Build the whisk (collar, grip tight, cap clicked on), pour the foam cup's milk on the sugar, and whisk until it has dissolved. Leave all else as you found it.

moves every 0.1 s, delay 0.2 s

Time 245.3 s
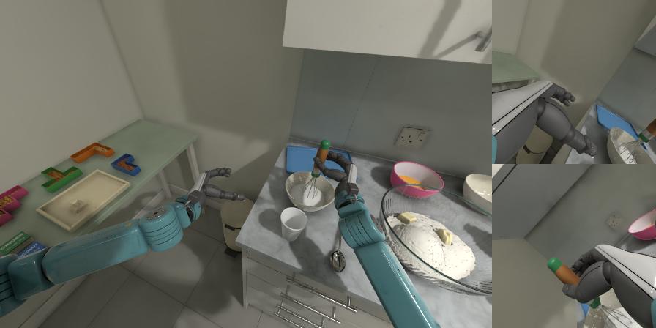C542 R550592361443500582582497557022t516533623i521570626m504570626e577612240 L490603345586535537540500408090t515506625i521400626m504401626e393592274 E512541

R505500470e509505474
R524500476e523500476
R530500502e524493498
R523500527e514490522
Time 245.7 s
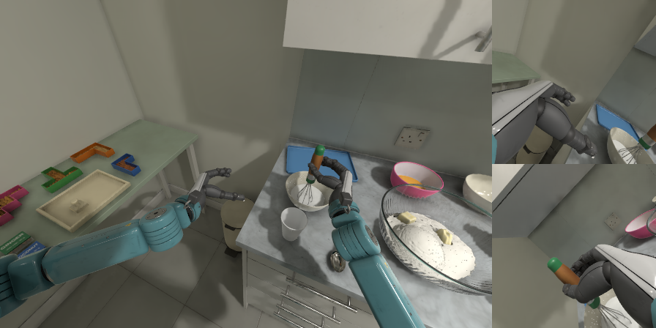C542 R552593351444501583583497556022t516533623i521570626m504570626e579614232 L490603345586534537540500408090t515506625i521400626m504401626e393592274 E512541

R498499536e492494532
R474500528e473499527
R463499501e471506505
R470499475e481510482
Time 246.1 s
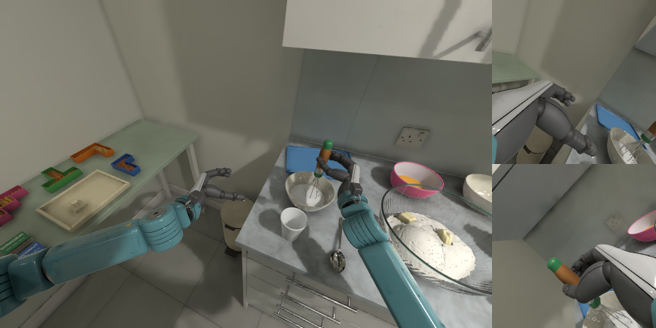C542 R551593363443500582582497557022t516533623i521570626m504570626e577612242 L490603345586535537540500408090t515506625i521400626m504401626e393592274 E512541

R497500463e504509469
R523500469e524502470
R536500495e529494492
R532500522e521489516
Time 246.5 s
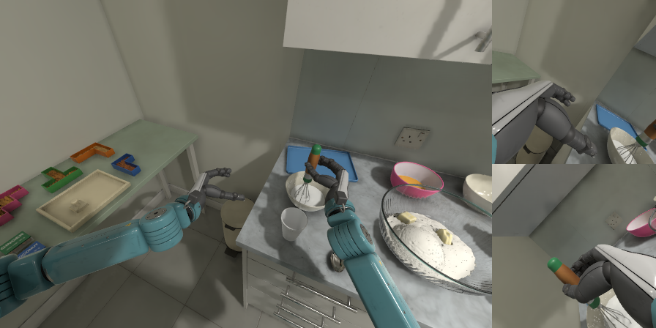C542 R550592351444501583583497556022t516533623i521570626m504570626e577615232 L490603345586534537540500408090t515506625i521400626m504401626e393592274 E512541

R507500536e499492531
R481500533e479497531
R465499508e471504512
R465499483e476509489
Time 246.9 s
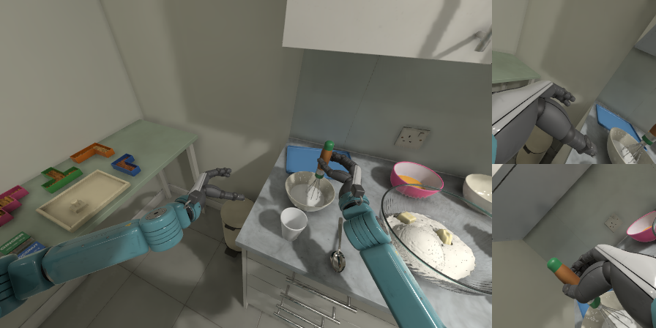C542 R554593362443500582582497557022t516533623i521570626m504570626e578612241 L490603345586535537540500408090t515506625i521400626m504401626e393592274 E512541

R490500470e496508475
R516500472e517503474
R530500490e526497488
R528500509e521493505
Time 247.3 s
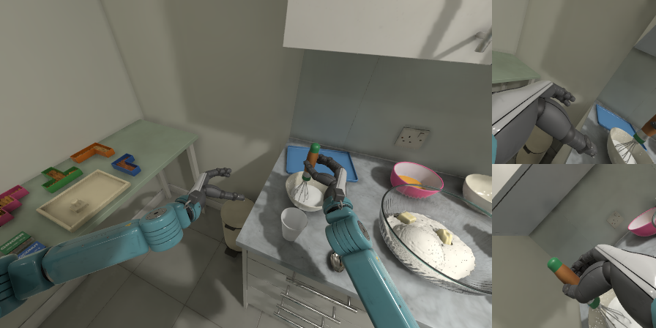C542 R551593353444501583582497556022t516533623i521570626m504570626e576615234 L490603345586534537540500408090t515506625i521400626m504401626e393592274 E512541

R510499521e504494517
R492499522e490497520
R488500514e489499514
hold
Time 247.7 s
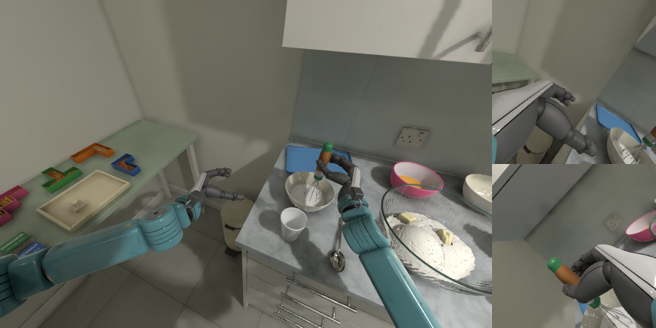C542 R554592360443500582582497557022t516533623i521570626m504570626e579612239 L490603345586535537540500408090t515506625i521400626m504401626e393592274 E512541

hold
hold
hold
hold
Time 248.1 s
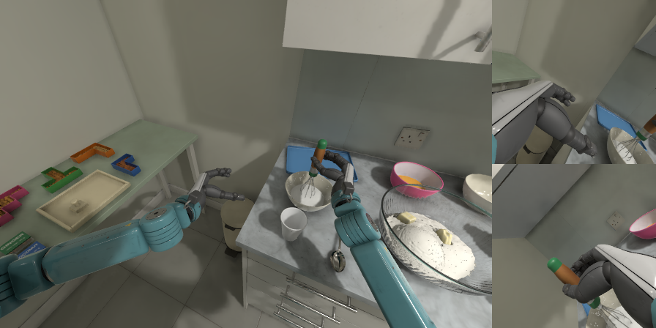C542 R553593361443500582582497557022t516533623i521570626m504570626e577612240 L490603345586535537540500408090t515506625i521400626m504401626e393592274 E512541

hold
R502500504
R504500505
R513499491
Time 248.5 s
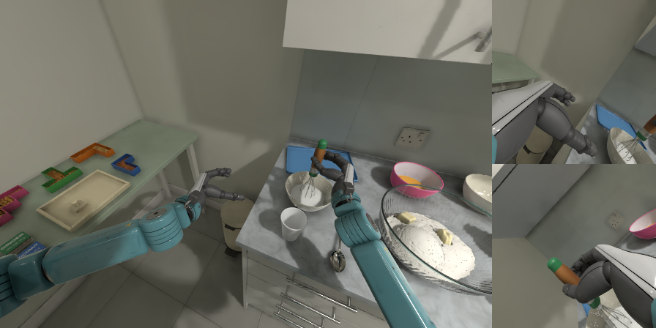C542 R554593362443500582582497557022t516533623i521570626m504570626e577612241 L490603345586535537540500408090t515506625i521400626m504401626e393592274 E512541

R517499474
R499500467
R474500475e484510481
R463500501e472507505
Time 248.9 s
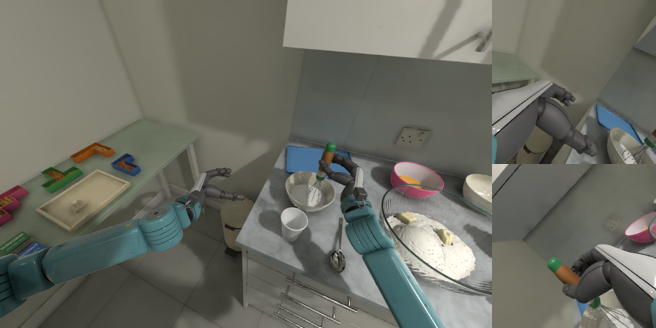C542 R555593352443501582582497557022t516533623i521570626m504570626e581613233 L490603345586535537540500408090t515506625i521400626m504401626e393592274 E512541

R470499526e473500526
R497499536e492493532
R524500530e513489524
R537500504e528492500
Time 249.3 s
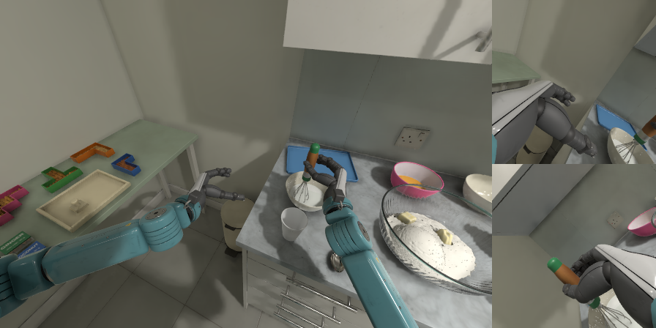C542 R548592361443500582582497557022t516533623i521570626m504570626e573614240 L490603345586535537540500408090t515506625i521400626m504401626e393592274 E512541

R533499477e530498477
R506500464e513506468
R479500468e491510474
R464500493e473509497
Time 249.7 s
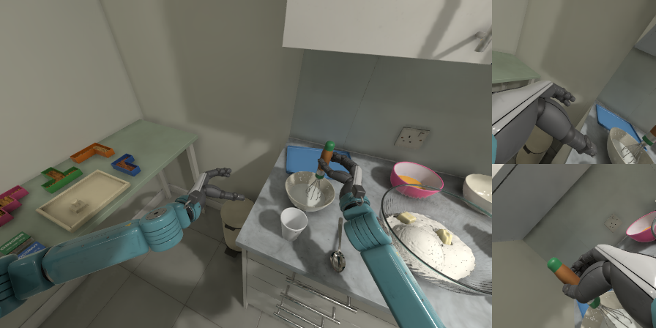C542 R557593355443501582582497557022t516533623i521570626m504570626e582613234 L490603345586535537540500408090t515506625i521400626m504401626e393592274 E512541

R466499519e469503520
R490500534e485495531
R516500534e506489528
R531500511e522492507
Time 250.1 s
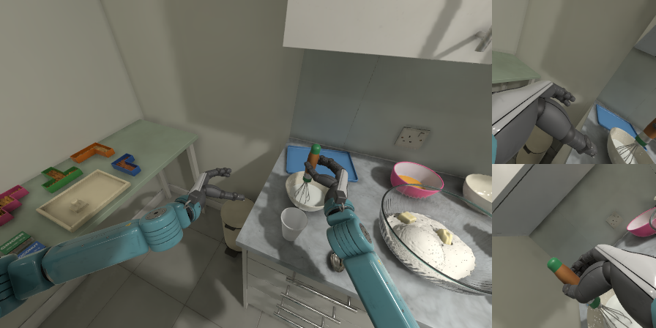C542 R548593360443500582582497557022t516533623i521570626m504570626e573614239 L490603345586535537540500408090t515506625i521400626m504401626e393592274 E512541

R530499484e527498484
R511500470e516504473
R491500472e499507476
R476500489t503526489i499481495m501489496e483507492
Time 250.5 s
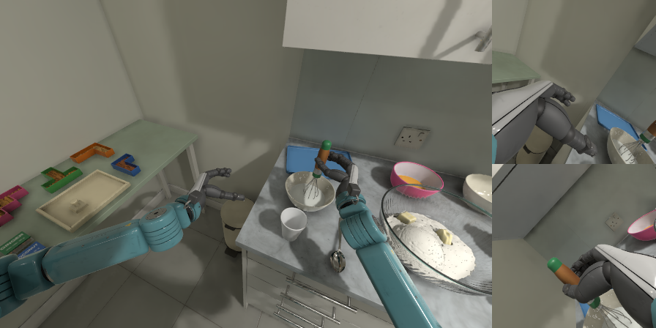C542 R556593356443500582582497557022t516533623i521570626m504570626e580613236 L490603345586535537540500408090t515506625i521400626m504401626e393592274 E512541

R473499508e477504510
R487500522e486498521
R507500527e500493523
R526499515e517492511
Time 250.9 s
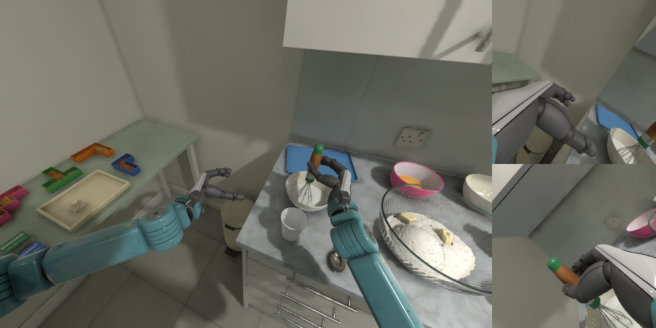C542 R548592357443501582582497557022t516533623i520570626m505570626e574614237 L490603345586535537540500408090t515506625i521400626m504401626e393592274 E512541

R534499497e527494495
R519500476e520501477
R495500464e503507469
R472500478e482510483
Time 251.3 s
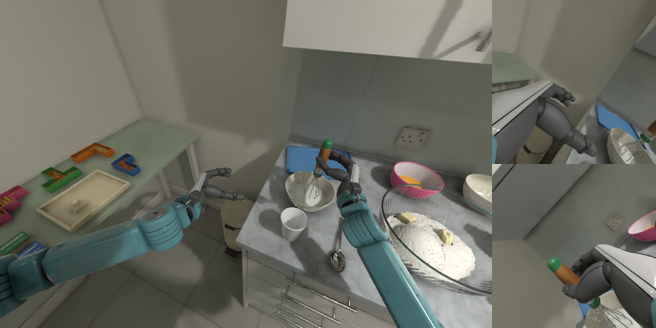C542 R557592357443500582582497557022t516533623i520570626m505570626e581612236 L490603345586535537540500408090t515506625i521400626m504401626e393592274 E512541

R462500502e469507506
R475500527e475499526
R499499538e492492534
R525500525e516490521
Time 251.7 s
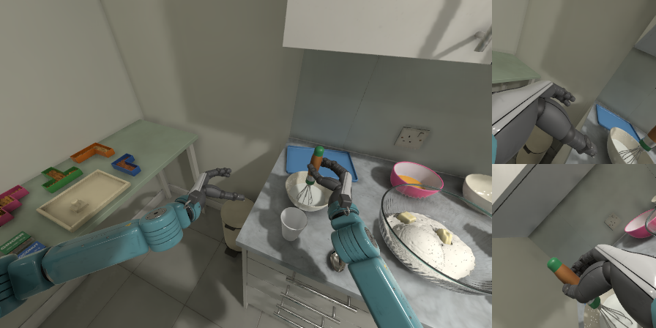C542 R547592358443500582582497557022t516533623i520570626m505570626e573615236 L490603345586534537540500408090t515506625i521400626m504401626e393592274 E512541

R539500503e531492499
R529500477e527499477
R505499462e512506466
R478500471e488510477
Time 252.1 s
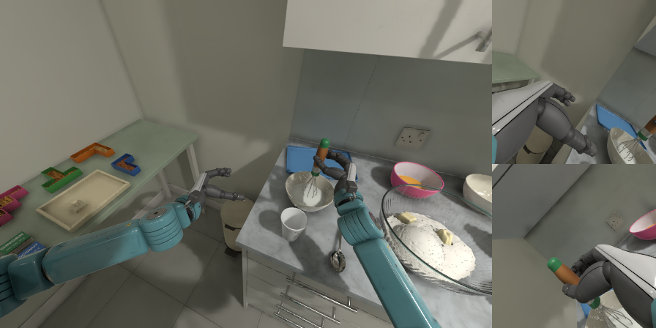C542 R557593356443501582582497557022t516533623i520570626m505570626e581612238 L490603345586535537540500408090t515506625i521400626m504401626e393592274 E512541

R462499493e471509498
R470500521e472502521
R490500537e485494534
R516500527e508491523
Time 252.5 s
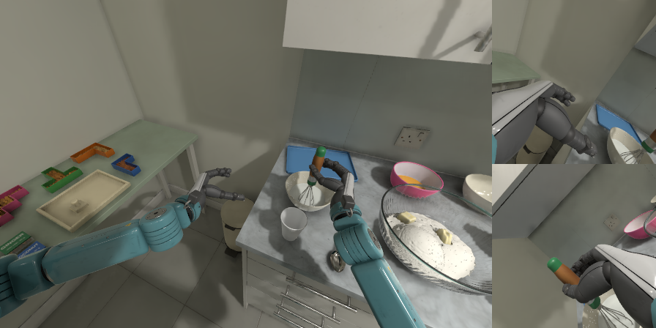C542 R547592355443501582582497557022t516533623i520570626m505570626e574615236 L490603345586535537540500408090t515506625i521400626m504401626e393592274 E512541

R532500506e525493503
R529499484e525498484
R512499473e514503475
R491500479e497506483
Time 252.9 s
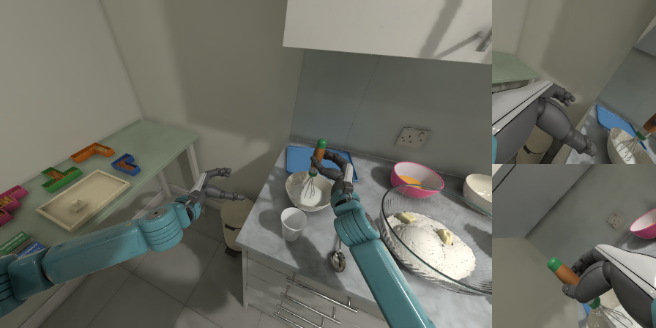C542 R555593359443500582582497557022t516533623i520570626m505570626e579612238 L490603345586535537540500408090t515506625i521400626m504401626e393592274 E512541

R478500492e485506495
R481499499e486504501
Re494501501
hold
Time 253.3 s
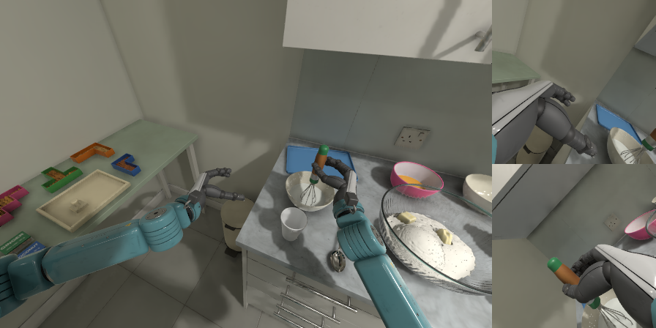C542 R550592353443501582582497557022t516533623i520570626m505570626e577614234 L490603345586535537540500408090t515506625i521400626m504401626e393592274 E512541

hold
hold
hold
R510500517
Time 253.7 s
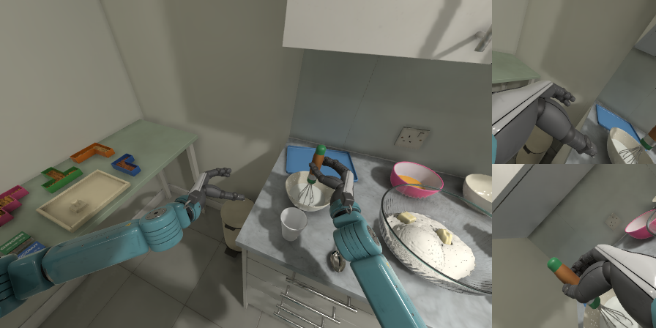C542 R550592353443501582582497557022t516533623i520570626m505570626e576614234 L490603345586535537540500408090t515506625i521400626m504401626e393592274 E512541

R516500530
R498500523
R474500504e480503506
R476499478e488507485
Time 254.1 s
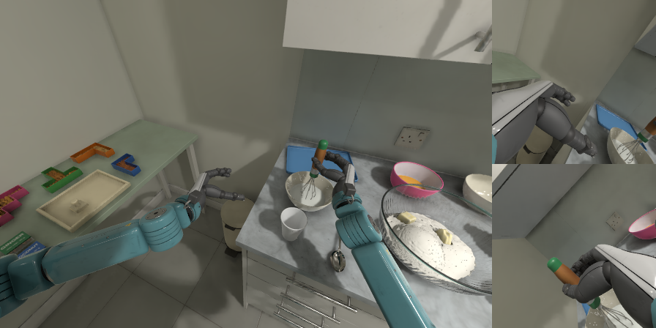C542 R552593361443500582582497557022t516533623i520570626m505570626e576613240 L490603345586535537540500408090t515506625i521400626m504401626e393592274 E512541

R497499463e506507468
R524501473e523501474
R538500495e531494492
R529499522e519491516
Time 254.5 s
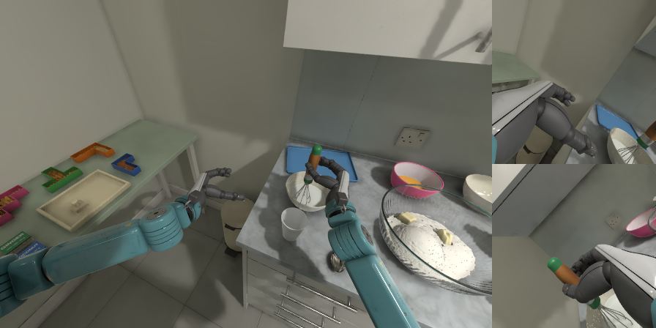C542 R550593352444501583583497556022t516533623i520570626m505570626e577615233 L490603345586534537540500408090t515506625i521400626m504401626e393592275 E512541

R507499538e499491533
R480499530e478497529
R462500509e469504512
R468500481e478510487
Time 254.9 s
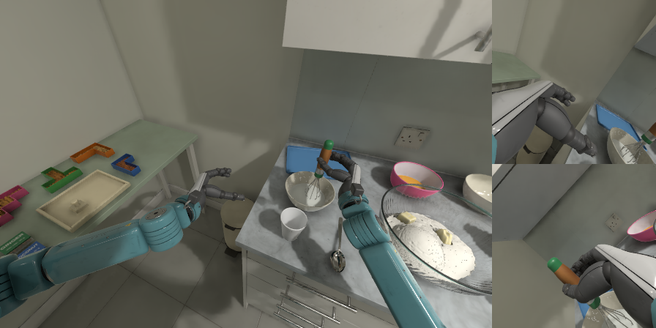C542 R554592362443500582582497557022t516533623i520570626m505570626e578612241 L490603345586535537540500408090t515506625i521400626m504401626e393592274 E512541

R489500463e497510469
R517500468e519504470
R536500486e531496484
R533500515e524491509
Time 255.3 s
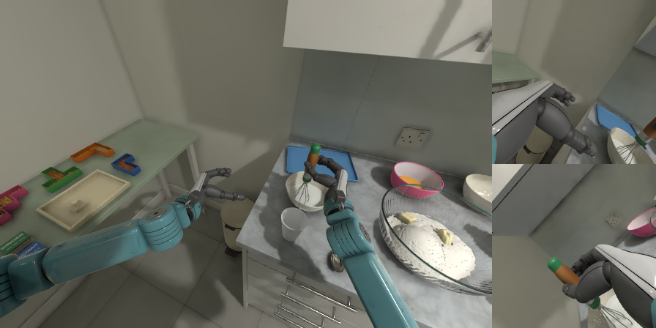C542 R551593352444501583583497556022t516533623i520570626m505570626e576615233 L490603345586534537540500408090t515506625i521400626m504401626e393592275 E512541

R516499535e506490529
R489499530e486496528
R469500511e474503513
R470500489e478508494
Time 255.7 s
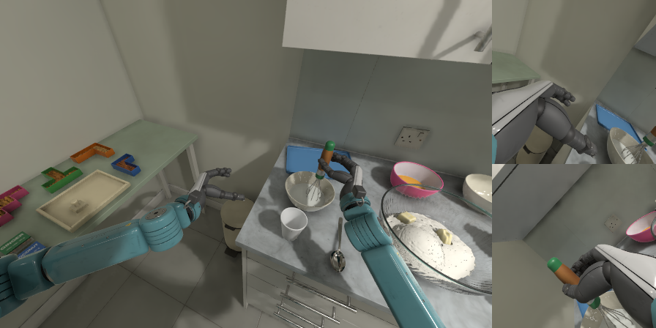C542 R554593361443500582582497557022t516533623i520570626m505570626e579612240 L490603345586535537540500408090t515506625i521400626m504401626e393592274 E512541

R484500475e491508480
R507500475e509504478
R523500485e521499485
R525500505e520494502
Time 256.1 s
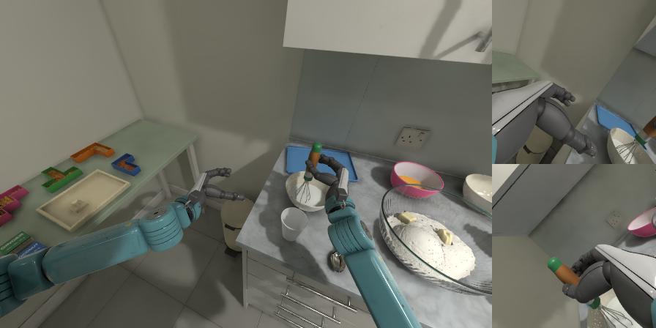C542 R549593354444501583582497556022t516533623i520570626m505570626e575615235 L490603345586534537540500408090t515506625i521400626m504401626e393592274 E512541

R516500523e509492519
R495499530e490495527
R476500524e476499523
R469500498e476505502
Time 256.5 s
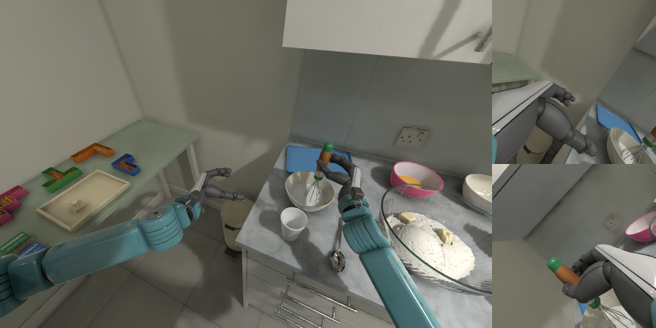C542 R555593360443500582582497557022t516533623i520570626m505570626e579612239 L490603345586535537540500408090t515506625i521400626m504401626e393592274 E512541

R476499472e486510479
R502500463e507508468
R526500472e526500473
R536500500e529493496
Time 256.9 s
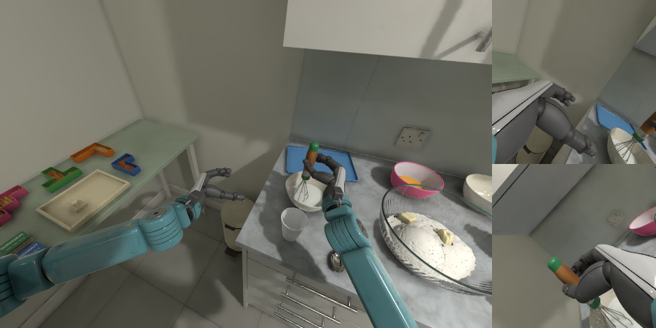C542 R549593352444501583583497556022t516533623i520570626m505570626e574615235 L490603345586534537540500408090t515506625i521400626m504401626e393592274 E512541

R530499525e519490519
R503499536e496493532
R477500530e476497529
R463500505e470505508
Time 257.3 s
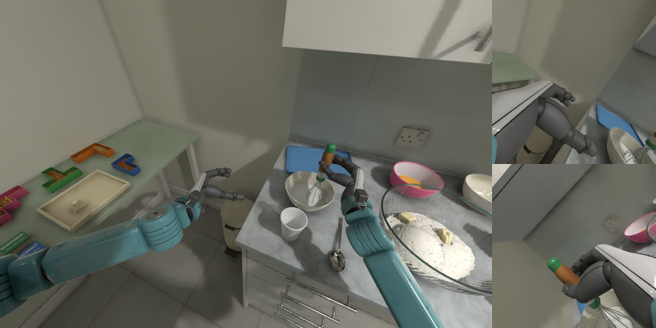C542 R557592360443500582582497557022t516533623i520570626m505570626e580612238 L490603345586535537540500408090t515506625i521400626m504401626e393592274 E512541

R467500478e478510485
R494500464e500509470
R520499467e521503469
R535500491e530495489
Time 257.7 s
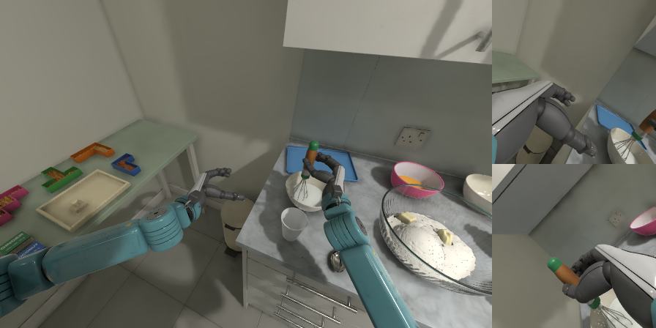C542 R547593355444501583583497556022t516533623i520570626m505570626e573615235 L490603345586534537540500408090t515506625i521400626m504401626e393592274 E512541

R534500517e524490512
R511500531e503492526
R484499528e482497527
R469499510e475504512
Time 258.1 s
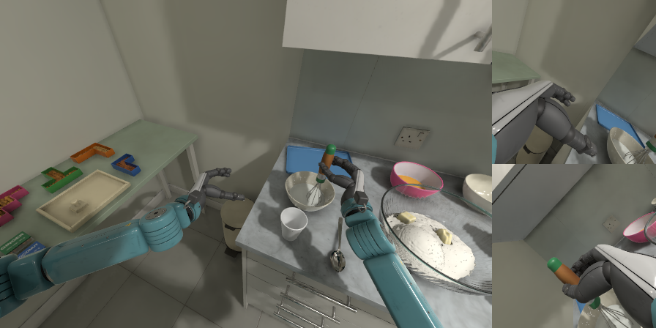C542 R557593358443500582582497557022t516533623i520570626m505570626e581612237 L490603345586535537540500408090t515506625i521400626m504401626e393592274 E512541

R471499490e479507495
R490500479e495506483
R508499478e510503480
R511500486e512501486
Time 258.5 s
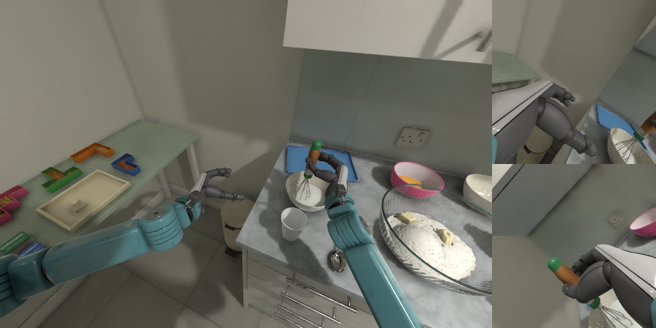C542 R549592356443500583582497556022t516533623i520570626m505570626e574614237 L490603345586534537540500408090t515506625i521400626m504401626e393592274 E512541

R505500495
hold
hold
hold
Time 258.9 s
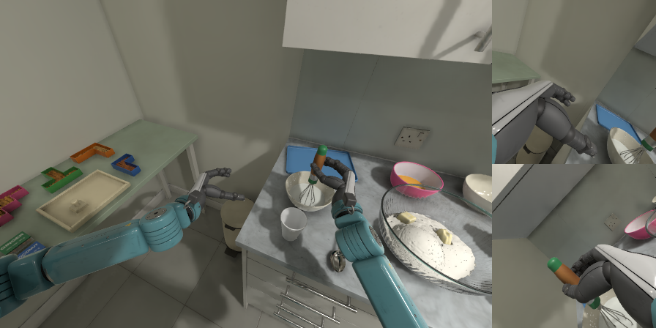C542 R551592353443501582582497557022t516533623i520570626m505570626e577614234 L490603345586535537540500408090t515506625i521400626m504401626e393592274 E512541

hold
R501497503
R502494507
R503490509
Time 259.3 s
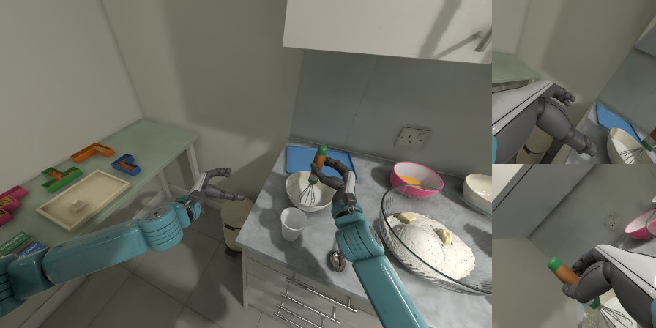C542 R551592354443500582582497557022t516533623i520570626m505570626e577614234 L490603345586535537540500408090t515506625i521400626m504401626e393592274 E512541

R502487509
R501484505
R501482502
R500481500
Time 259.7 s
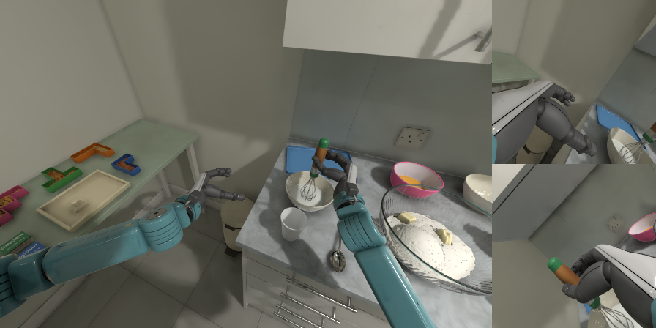C542 R552586357443500582582497557022t516533623i520570626m505570626e579612239 L490603345586535537540500408090t515506625i521400626m504401626e393592274 E512541

R500482500t501526489e509494508
R500486500
R500489500
hold
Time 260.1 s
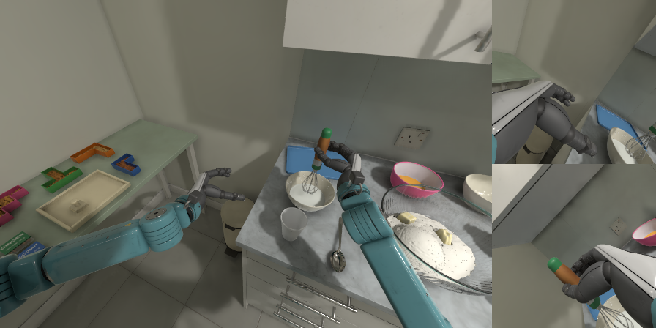C542 R552580357443501582582497557022t516533623i520570626m505570626e582610242 L490603345586535537540500408090t515506625i521400626m504401626e393592274 E512541

hold
hold
R501500499
R504500497500501500500 B502501502
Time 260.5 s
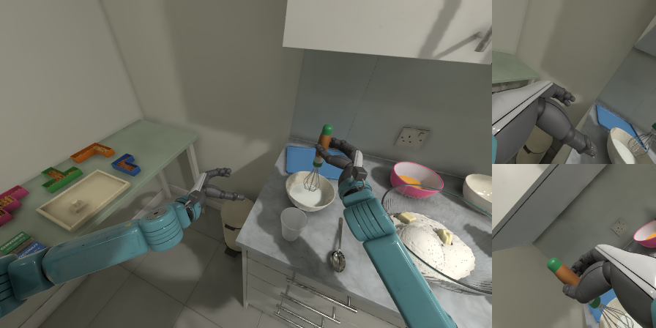C542 R552579357443500582582497557022t516533623i520570626m505570626e583610242 L490603345586535537540500408090t515506625i521400626m504401626e393592274 E512541

R507499494 B504503504
R509500492500502500500 B505504507
R511500489 B506505509
R514500485500502500500 B508506511
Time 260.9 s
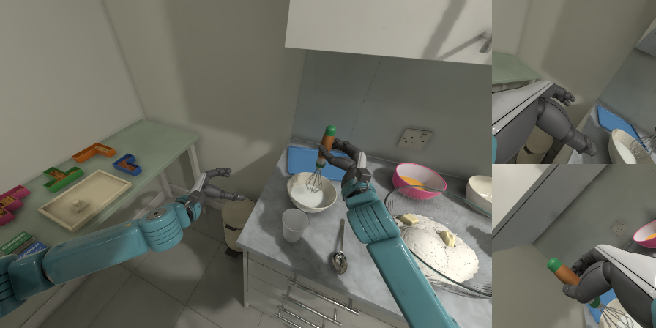C542 R555579354445501584584497555022t515533623i520570626m505570626e584610239 L490603345586535537540500408090t515506625i521400626m504401626e393592274 E512541

R517500483500503500500 B509507512
R518500482500503500500e512500481 B510508514
R519500480500503500500e514499479 B511508515
R520500478500503500500e513499477 B512509516
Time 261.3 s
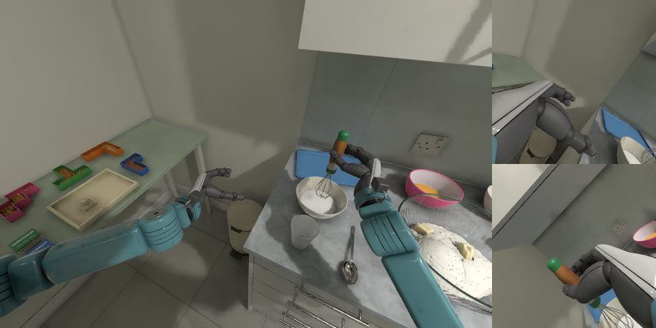C542 R561579348448501585585497552022t515533623i520570626m505570626e588611233 L490603345586535537540500408090t515506625i521400626m504401626e393592274 E512541

R521500477500503500500e511499475 B512509516
R520500477500504500500e510498474 B512509516
R520499476500504500500 B512509516
R520500477500503500500 B512509516
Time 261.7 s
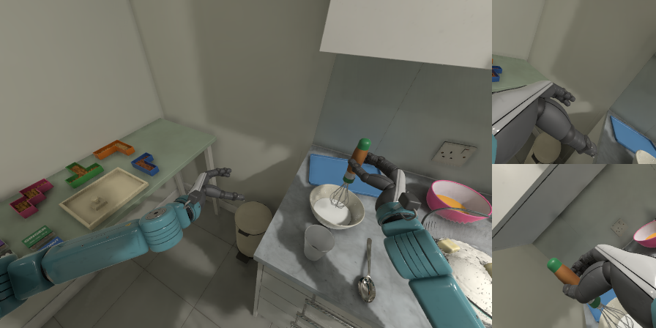C542 R570579338452501588588497548022t515533623i520570626m505570626e593610222 L490603345586535537540500408090t515506625i521400626m504401626e393592274 E512541

R519500478500503500500 B512509515
R517500479500503500500 B511508514
R515500481500503500500 B509507513
R513500483501503500500 B508506512
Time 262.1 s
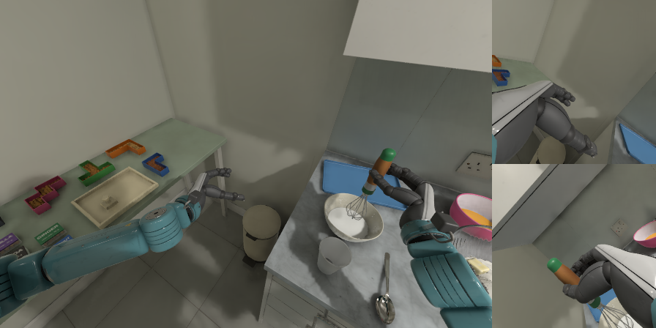C542 R578579329456501590590497544022t515533623i520570626m505570626e596608211 L490603345586535537540500408090t515506625i521400626m504401626e393592274 E512541

R511499485t503526489 B507506510
R508500489500501501500e504495487 B506505507
R506500492500501500500e504496491 B504503505
R504500495500501500500 B502501503
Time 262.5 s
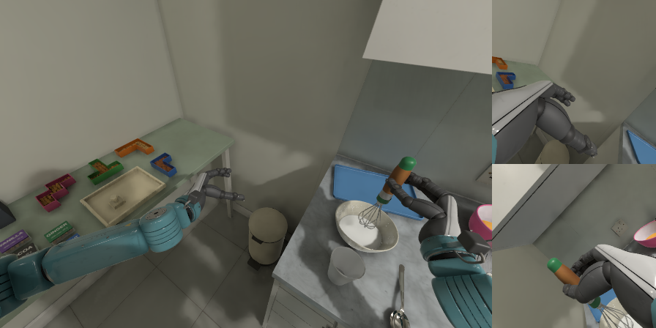C542 R583579322459500591591498541022t516533623i520570626m505570626e597607204 L490603345586534537540500408090t515506625i521400626m504401626e393592274 E512541

R502500497
hold
hold
hold
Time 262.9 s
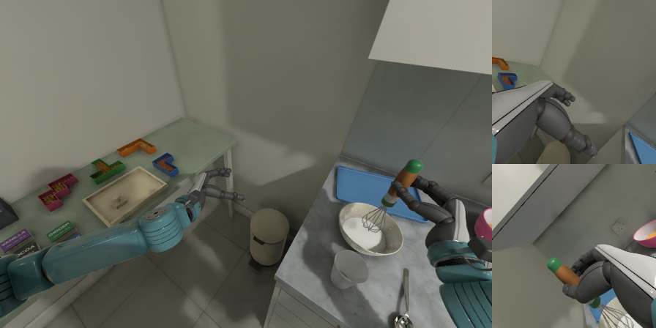C542 R584578321459500591591498541022t516533623i520570626m505570626e597606203 L490603345586535537540500408090t515506625i521400626m504401626e393592274 E512541

R501488504
R503477508499499499500
R507474517496495493500
R511479523492491487500
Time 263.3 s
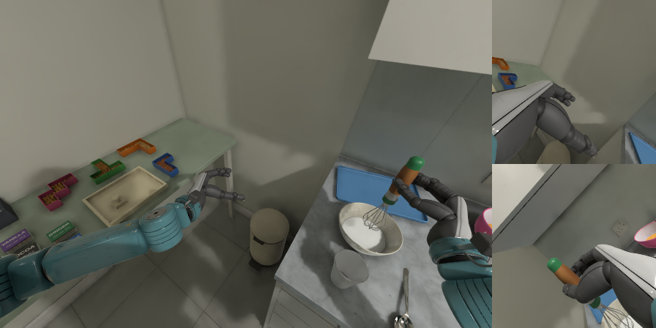C542 R585574323459501591591497541022t516533623i520570626m505570626e601605206 L490603345586535537540500408090t515506625i521400626m504401626e393592274 E512541

R514487525490490483500e554447523
R513495523490489482500e545444518
R512500522490488482500
R512502522489488482500
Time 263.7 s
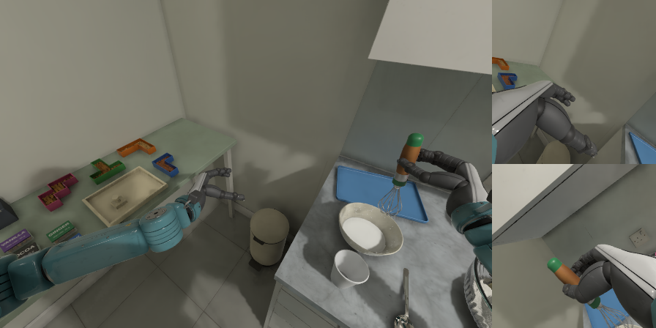C542 R589569334448525581580483557022t516533623i520570626m505570626e621585216 L490603345586535537540500408090t515506625i521400626m504401626e393592274 E512541

R513502522489489482500
R513503522489489482500
R511504521489488481500
R510506521489488481500
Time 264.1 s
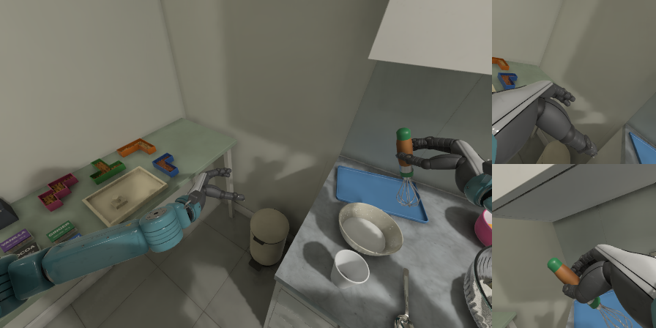C542 R595572342446551566564474572022t516533623i520570626m505570626e630567224 L490603345586535537540500408090t515506625i521400626m504401626e393592274 E512541

R509509521490488482500
R508513521490488482500
R507519519489488482500
R506524518489488482500
